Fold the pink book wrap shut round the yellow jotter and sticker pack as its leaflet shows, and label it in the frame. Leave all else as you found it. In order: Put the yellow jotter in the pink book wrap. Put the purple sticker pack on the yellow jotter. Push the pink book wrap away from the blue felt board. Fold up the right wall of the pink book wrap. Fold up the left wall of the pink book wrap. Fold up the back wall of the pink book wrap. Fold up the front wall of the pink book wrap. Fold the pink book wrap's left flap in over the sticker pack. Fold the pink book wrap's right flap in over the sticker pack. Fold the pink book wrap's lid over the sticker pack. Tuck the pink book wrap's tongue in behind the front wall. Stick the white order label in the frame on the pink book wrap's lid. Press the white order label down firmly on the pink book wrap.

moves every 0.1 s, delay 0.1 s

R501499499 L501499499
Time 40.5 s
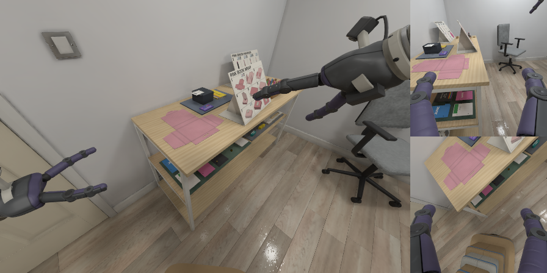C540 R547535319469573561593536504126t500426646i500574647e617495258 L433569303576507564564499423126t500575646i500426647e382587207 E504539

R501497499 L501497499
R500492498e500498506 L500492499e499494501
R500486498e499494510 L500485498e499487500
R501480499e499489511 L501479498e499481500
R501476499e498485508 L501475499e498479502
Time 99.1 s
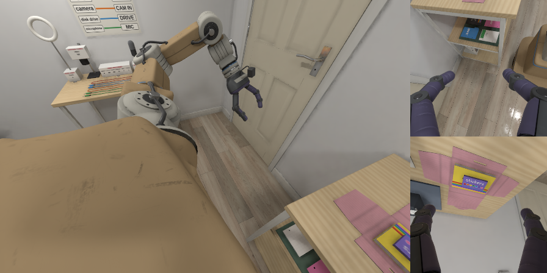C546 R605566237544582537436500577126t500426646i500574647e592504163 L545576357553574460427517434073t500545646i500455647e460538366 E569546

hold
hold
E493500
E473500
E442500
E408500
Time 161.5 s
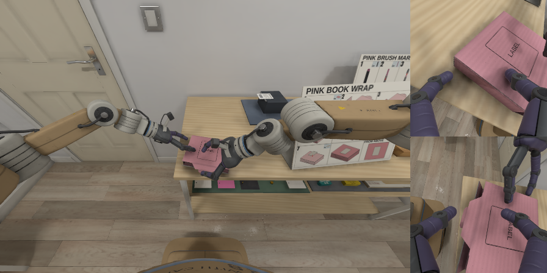C546 R501599317432571515501480598066t500459642i500541643e602539298 L484609345575564516541473413080t500548646i500453647e397561290 E500546

Lt500495501
hold
R501499501499500500500
R503501509491500500500
R504504517483500500500
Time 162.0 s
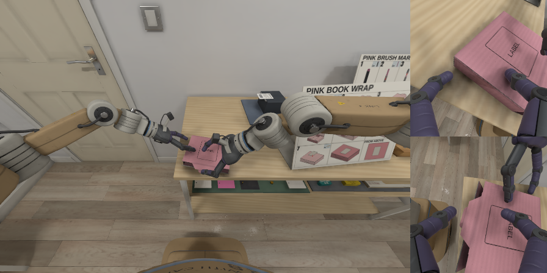C546 R501599318432572512501484599066t500459642i500541643e602538298 L484609345576564516541473413079t500548646i500452647e397561290 E500546

R505507519481500500500
R504508516484500501500
R504510509490500501500
R503510503 L500503498t500495500
R502505500 L498493498502500502500
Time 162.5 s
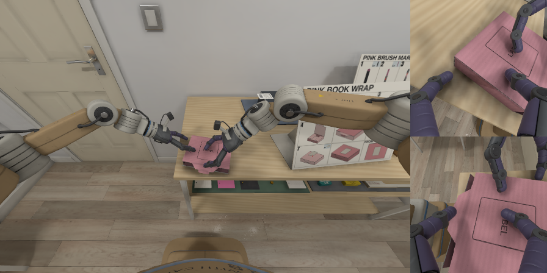C546 R503604325431572493501511599066t500459642i500541643e597541299 L484609345576564516541473413080t500548646i500452647e397561290 E500546

L495482499502502501500
R501501498500500499500 L493476500505509500500t500498500
L493481498508517500500t500503500
L495487496509521500500t500504500
L496492496509522500500
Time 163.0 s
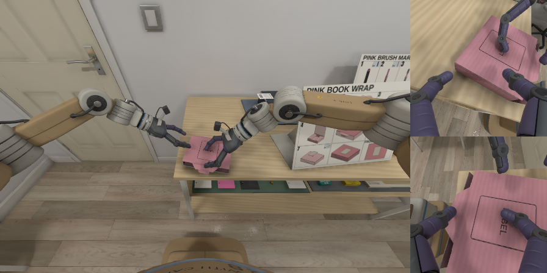C546 R503604325431572493500510600065t500459642i500541642e597541299 L481601344577563508527480406077t500545646i500452647e397556291 E500546

L497494496510522500500
L497495495510522500500
Ri500501501 L497496494509522501500
L497496495509520501500
L498496497506513501500
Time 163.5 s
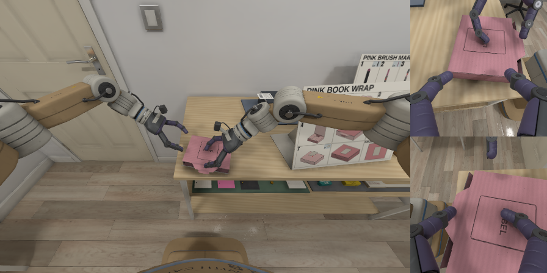C546 R503604325431572493500510600065t500459642i500541642e597541299 L479599342576564489488496401079t500548646i500452647e405547297 E500546

hold
R500501498i500501501
hold
L501499497
hold
Lt500503500i500497500
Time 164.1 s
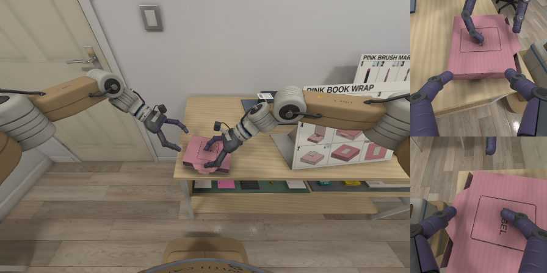C546 R503604325431572493500510600065t500459642i500541643e597541299 L478599341575565485480500402079t500548646i500452647e409543299 E500546

Lt500518499i500483499
Lt500537492i500463493
Ri500502501 Lt500544484i500453484
Lt500536481i500460482
Lt500520487
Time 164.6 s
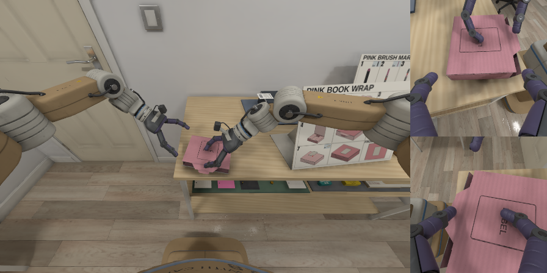C546 R503604325431572493501510600065t500459642i500541643e597541299 L478599341575565485480500402126t500581640i500421642e409543298 E500546

Lt500511492i500490493
Lt500507494
Lt500502497
Ri500502500 L503503497500500499500t500495504i500506504
L511514495t500495504
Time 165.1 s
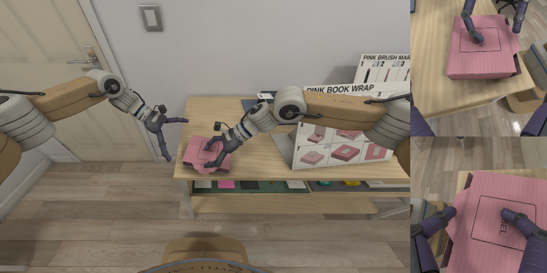C546 R503604325431572493501510600065t500459642i500541643e597541299 L478599341575565485480500402126t500601627i500398629e409543298 E500546

L517522493500500499500i500506504
L515523494500500499500t500497502i500502501
L509520496t500490506i500513508
L505518497t500497502i500503502
Ri500502501 L503514497t500491506i500514508
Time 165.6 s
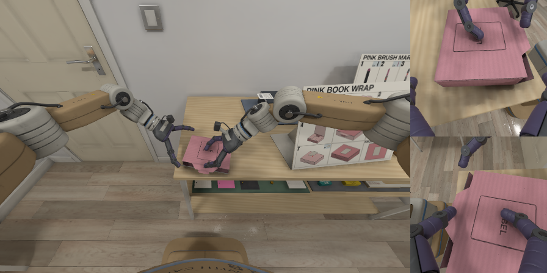C546 R503604325431572493500510600065t500459642i500541642e597541299 L484608340576563484480500402126t500596631i500404633e412550299 E500546

L501507498t500503499i500496497
L501501499
Lt500506496
Lt500502498
Lt500492506i500508506
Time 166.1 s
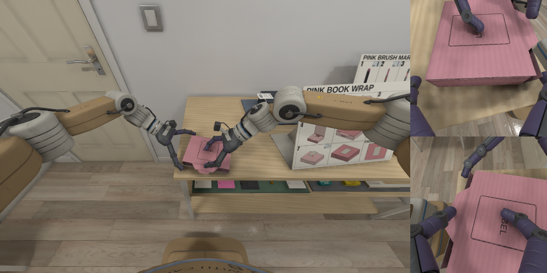C546 R503604325431572493500510600065t500459642i500541643e597541299 L485613340576563485480500402126t500594633i500408635e413552299 E500546

Lt500487510i500512508
Ri500503501 Lt500498502i500511507
Lt500505496i500514508
Lt500507494i500512506
L500499498i500511505
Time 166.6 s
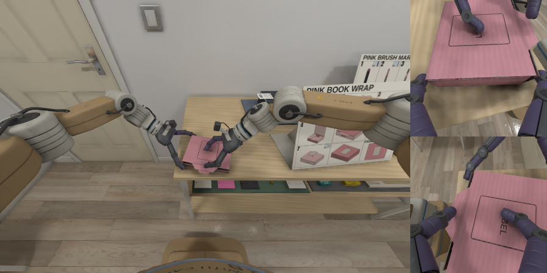C546 R503604325431572493500510600066t500459642i500541643e597541299 L485613340576563485480500402126t500590636i500419642e413552299 E500546

Lt500498502i500499500
Lt500493505i500506502
Lt500488507i500514505
Lt500487506i500522506
Lt500491504i500521506
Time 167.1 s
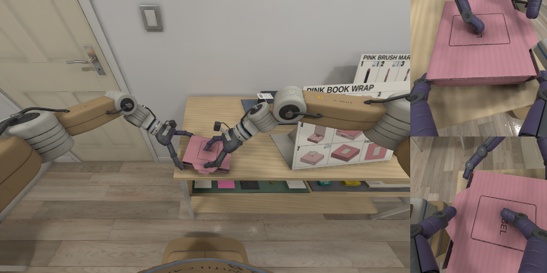C546 R503604325431572493500510600065t500459642i500541643e597541299 L485613340576563485480500402126t500588637i500425645e413552299 E500546

Lt500491505i500524506
Lt500493504
Ri500505501 Lt500493504i500521505
Lt500492504i500522504
Ri500506501
hold
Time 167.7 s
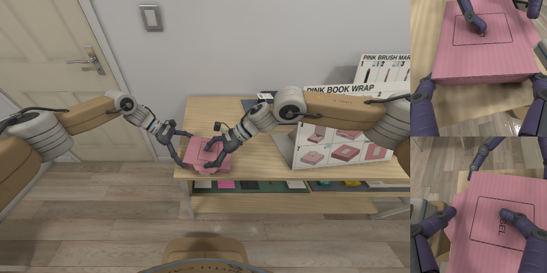C546 R503604325431572493500510600064t500459642i500539643e597541299 L485613340576563485481500402126t500582641i500432648e413552299 E500546

R500501498500500500500i500507501
R497502495504499500500e498499502 Li500522504
R495504492508498500500 Le501499500
R496506492512498499500i500506500
R498506493514499499500
R499506495514500500500i500502500 Lt500493503i500523504
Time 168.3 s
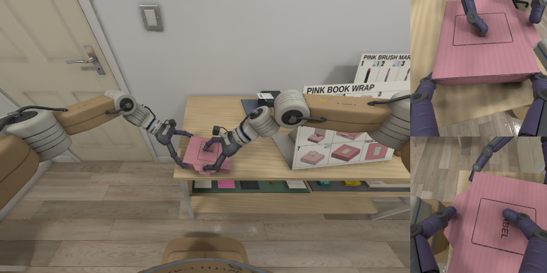C546 R502605323431573500499499600069t500459642i500544643e598541299 L485613340576563485481500402126t500582641i500433648e412551299 E500546

R500505496512500500500i500500501
R500504497510500500500t500499500i500498500
R500503499509500500500i500496500
R501502500507500500500i500496500
R501501501506500500500i500496500
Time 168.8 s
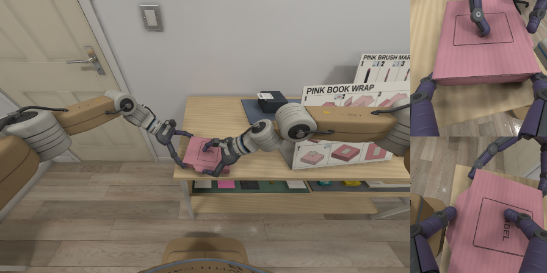C546 R501607322431571513499480598070t500459642i500546643e601543298 L485613340576563485481500402126t500583641i500433648e412551299 E500546

R501499501i500496500
R501496501500500500500i500498500
R501494502498500500500
R501493502498500500500
R501494502498500500500
